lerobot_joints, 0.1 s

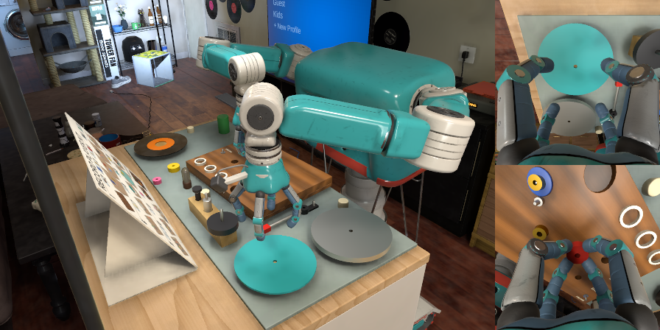R joints 109 30 -71 91 -75 94 -12, 424 1 106, 0 0 -100, 12 -99 0, 21, tips 0 -18 122, 18 0 123, 0 17 122, -17 0 122. L joints 99 58 -68 72 -81 103 -9, 572 293 136, 1 0 -100, 71 -71 1, 76, tips 0 45 123, 45 0 123, 0 -45 123, -45 0 123. Torso joints 274. Base. Camera 883 797 584, -42 -76 -49, -86 52 -6
{"right_j1.pos": 108.9, "right_j2.pos": 30.0, "right_j3.pos": -71.2, "right_j4.pos": 91.0, "right_j5.pos": -75.2, "right_j6.pos": 93.7, "right_j7.pos": -12.0, "right_grip.pos": 17, "right_thumb_x.pos": 0.0, "right_thumb_y.pos": -17.5, "right_thumb_z.pos": 122.3, "right_index_x.pos": 17.6, "right_index_y.pos": 0.0, "right_index_z.pos": 122.5, "right_middle_x.pos": 0.0, "right_middle_y.pos": 17.2, "right_middle_z.pos": 122.4, "right_ring_x.pos": -17.0, "right_ring_y.pos": 0.0, "right_ring_z.pos": 122.5, "left_j1.pos": 99.0, "left_j2.pos": 58.2, "left_j3.pos": -68.3, "left_j4.pos": 71.7, "left_j5.pos": -81.4, "left_j6.pos": 102.6, "left_j7.pos": -8.7, "left_grip.pos": 60, "left_thumb_x.pos": 0.0, "left_thumb_y.pos": 44.6, "left_thumb_z.pos": 123.3, "left_index_x.pos": 44.6, "left_index_y.pos": 0.0, "left_index_z.pos": 123.1, "left_middle_x.pos": 0.0, "left_middle_y.pos": -44.7, "left_middle_z.pos": 123.0, "left_ring_x.pos": -44.7, "left_ring_y.pos": 0.0, "left_ring_z.pos": 123.4, "t1.pos": 273.7, "forward.pos": 0.0, "left.pos": 0.0, "turn_left.pos": 0.0}

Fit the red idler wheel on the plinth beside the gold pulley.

{"right_j1.pos": 112.0, "right_j2.pos": 22.1, "right_j3.pos": -72.0, "right_j4.pos": 82.8, "right_j5.pos": -74.8, "right_j6.pos": 93.3, "right_j7.pos": -3.8, "right_grip.pos": 5, "right_thumb_x.pos": 0.0, "right_thumb_y.pos": -8.2, "right_thumb_z.pos": 118.0, "right_index_x.pos": 2.9, "right_index_y.pos": 0.0, "right_index_z.pos": 115.3, "right_middle_x.pos": 0.0, "right_middle_y.pos": 2.7, "right_middle_z.pos": 115.2, "right_ring_x.pos": -1.5, "right_ring_y.pos": 0.0, "right_ring_z.pos": 114.6, "left_j1.pos": 99.0, "left_j2.pos": 58.1, "left_j3.pos": -68.3, "left_j4.pos": 71.7, "left_j5.pos": -81.4, "left_j6.pos": 102.6, "left_j7.pos": -8.7, "left_grip.pos": 61, "left_thumb_x.pos": 0.0, "left_thumb_y.pos": 44.8, "left_thumb_z.pos": 123.3, "left_index_x.pos": 45.1, "left_index_y.pos": 0.0, "left_index_z.pos": 123.0, "left_middle_x.pos": 0.0, "left_middle_y.pos": -45.0, "left_middle_z.pos": 123.0, "left_ring_x.pos": -45.2, "left_ring_y.pos": 0.0, "left_ring_z.pos": 123.4, "t1.pos": 273.7, "forward.pos": 0.0, "left.pos": 0.0, "turn_left.pos": 0.0}
